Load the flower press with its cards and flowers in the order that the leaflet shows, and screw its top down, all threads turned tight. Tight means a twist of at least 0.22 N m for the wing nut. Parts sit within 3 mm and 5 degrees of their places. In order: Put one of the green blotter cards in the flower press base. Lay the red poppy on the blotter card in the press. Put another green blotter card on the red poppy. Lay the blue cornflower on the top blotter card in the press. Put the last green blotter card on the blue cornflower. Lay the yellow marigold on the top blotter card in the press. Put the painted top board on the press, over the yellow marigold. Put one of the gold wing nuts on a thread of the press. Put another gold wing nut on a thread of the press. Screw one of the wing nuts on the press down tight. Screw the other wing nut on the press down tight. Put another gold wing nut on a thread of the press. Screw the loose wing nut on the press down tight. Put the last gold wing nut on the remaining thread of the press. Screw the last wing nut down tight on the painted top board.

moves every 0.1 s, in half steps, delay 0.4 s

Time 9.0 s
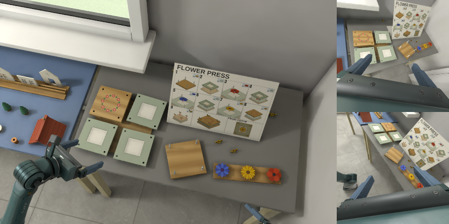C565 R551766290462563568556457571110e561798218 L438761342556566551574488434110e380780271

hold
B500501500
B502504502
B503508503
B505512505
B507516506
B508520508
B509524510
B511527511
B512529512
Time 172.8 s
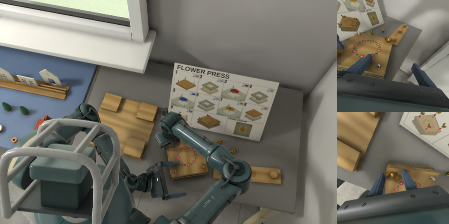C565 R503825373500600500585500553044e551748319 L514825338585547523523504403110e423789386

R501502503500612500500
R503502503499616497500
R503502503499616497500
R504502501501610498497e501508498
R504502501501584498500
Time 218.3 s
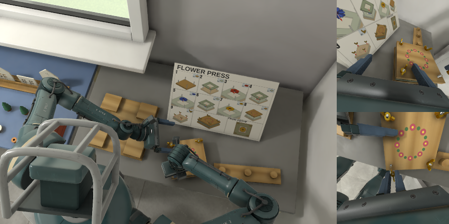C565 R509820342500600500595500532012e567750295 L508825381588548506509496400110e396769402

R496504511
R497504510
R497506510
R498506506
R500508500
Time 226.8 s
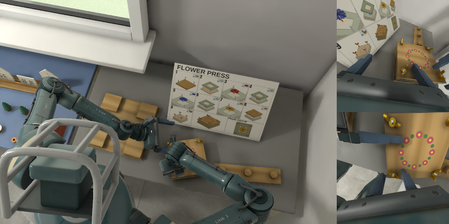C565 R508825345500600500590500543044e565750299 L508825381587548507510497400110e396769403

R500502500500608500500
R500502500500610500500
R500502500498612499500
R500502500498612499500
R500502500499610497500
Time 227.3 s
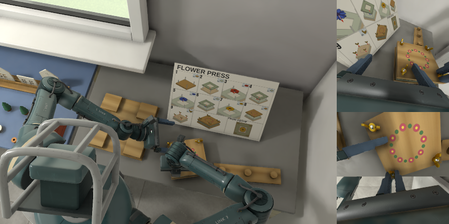C565 R508825345500600500600500491012e565752298 L508825381587548507510497400110e396769403

R500502500499610497500
R499502502500612500500
R499502502500612500500
R499502502498610499500e495520494
R499502502498610499500
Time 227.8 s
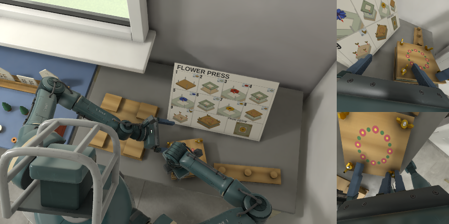C565 R508825345500600500545500411012e564758296 L508825381587548507510497400110e396769403

R499502502500610500500
R499502502501612498500
R499502502501612498500
R499504502500612500500
R499504502500610500500e492522491
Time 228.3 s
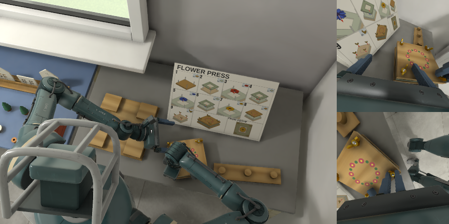C565 R508825345500600500448500414012e563764294 L508825381587548507510497400110e396769403

R501504503500610500500
R502504501500610500500
R502504501500612500500
R502504501498612499500
R502504501499612497500
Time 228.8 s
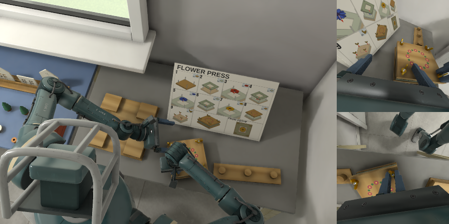C565 R508825345500600500400500499012e561771291 L508825381587548507510497400110e396769403

R502504501501610498500
R502504501501610498500e484528491
R502504501500612500500
R502504501500608500500
R502504501498586499500
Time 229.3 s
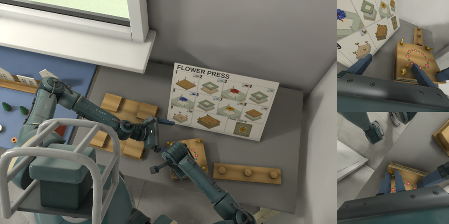C565 R507825345500600500446500584012e557779288 L508825381587548507510497400110e396769403

R502504501498560499500
R502504501501532498500
hold
hold
R502504501498480499532
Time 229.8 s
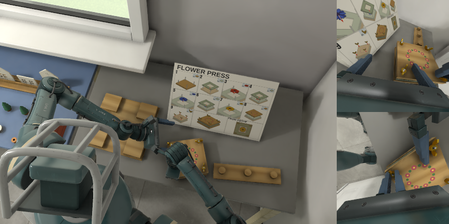C565 R507825345499600500536500593012e551788285 L508825381587548507510497400110e396769403

R502504501498456499500e515480507
R502504501499426502500
R501500503499402502500
R500500500499392502500
R501500503500392500500
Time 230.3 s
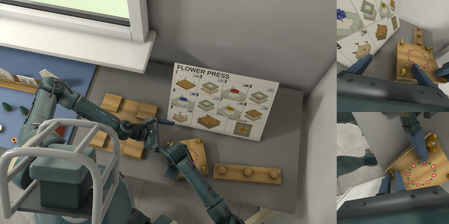C565 R507825345500600500532500595017e551788285 L508825381587548507510497400110e396769403

R502500501499390502500
R502500501499390502500e520466510
R499500502499392502500
R499500502499392502500
R500500500499390502500
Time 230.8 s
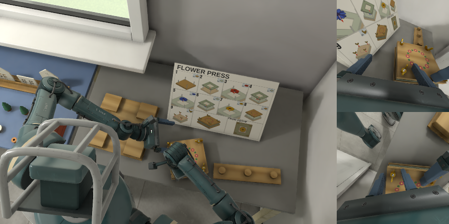C565 R508825345500600500446500584044e556780288 L508825381587548507510497400110e396769403

R502500501499390502500
R499500502501390503500e512470510
R499502502499392502500
R500502500500392500500
R500500500500390500500
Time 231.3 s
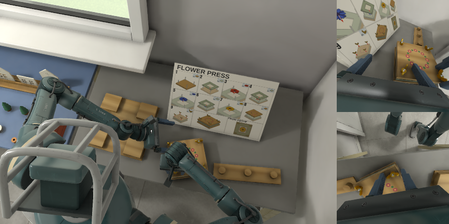C565 R508825345500600500400500500044e560773291 L508825381587548507510497400110e396769403

R500500500499390502500
R501500503499390502500
R502500501499392502500e508472509
R500500500499392502500
R500500500501390503500
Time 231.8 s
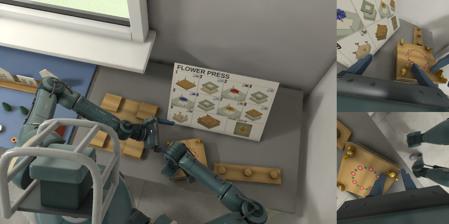C565 R507825345500600500455500411044e563765294 L508825381587548507510497400110e396769403

R499502502501390503500
R502502501500392500500
R502500501500392500500e503472511
R501500503499390502500
R502500501499390502500
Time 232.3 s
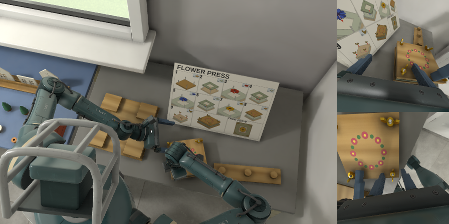C565 R507825345500600500551500414044e564758296 L508825381587548507510497400110e396769403

R502502501501392503500
R500500500501392503500
R499500502500390500500
R501500503500394500500
R501502503499416502500
